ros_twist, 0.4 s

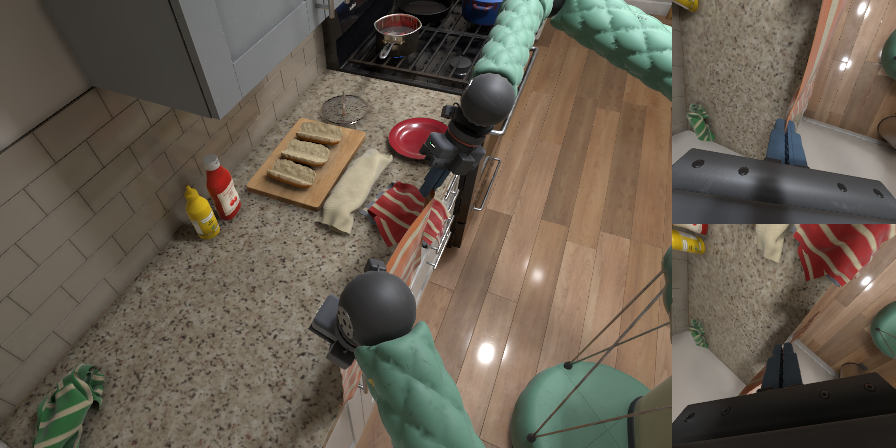R 679 19 726, 36 26 -89, -68 -58 -44, 2. L 736 391 728, 33 -10 -94, -93 14 -34, 2. Base. Camera 594 642 1366, 28 -58 -76, -94 -34 -8

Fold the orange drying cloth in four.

right_twist: {linear: {x: 0.000, y: 0.000, z: 0.000}, angular: {x: 0.00, y: 0.00, z: 0.00}}
right_gripper: {position: 0.000}
left_twist: {linear: {x: 0.000, y: 0.000, z: 0.000}, angular: {x: 0.00, y: 0.00, z: 0.00}}
left_gripper: {position: 0.000}
cmd_vel: {linear: {x: 0.000, y: 0.000}, angular: {z: 0.000}}
